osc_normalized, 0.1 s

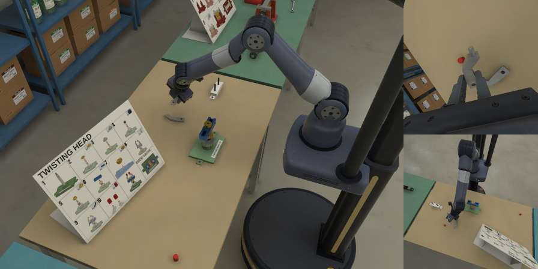R 676 -25 93, 31 -31 -90, -85 34 -41, 21. Base. Camera 152 1077 1152, 24 -64 -73, -94 -35 0

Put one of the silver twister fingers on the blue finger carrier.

[-0.058, 0.120, 0.044, -0.150, 0.019, 0.227, 0.97, 0.000, 0.000, 0.000]
